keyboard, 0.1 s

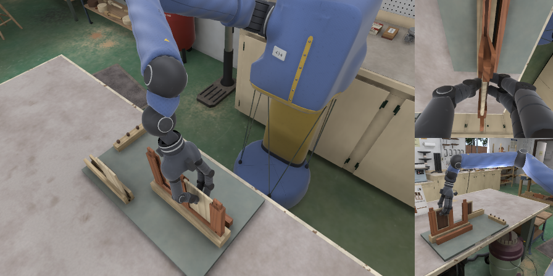R -48 677 360, 28 94 -21, 66 -3 75, 7, tips 0 -14 176, 15 16 177, -15 16 177. Base. Camera 890, -2 77 64, 100 3 0

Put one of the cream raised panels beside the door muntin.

> z3 thumb 0 -1 0 index 0 2 0 middle 0 2 0
